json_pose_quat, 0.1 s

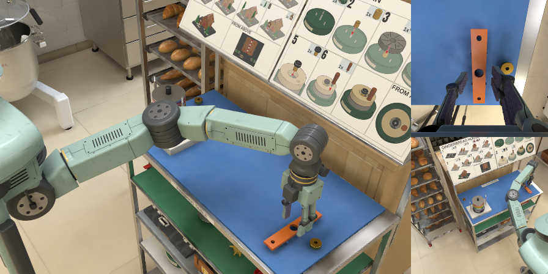R 640 -498 61, 0 0 -100, -21 -98 0, 50. Camera -110 -838 962, 59 50 -63, 65 -76 0
{"arm": {"position": [0.640, -0.498, 0.061], "rotation": [0.000, 0.995, -0.104, 0.001], "gripper": 0.050}}

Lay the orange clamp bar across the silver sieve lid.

{"arm": {"position": [0.640, -0.497, 0.045]}}
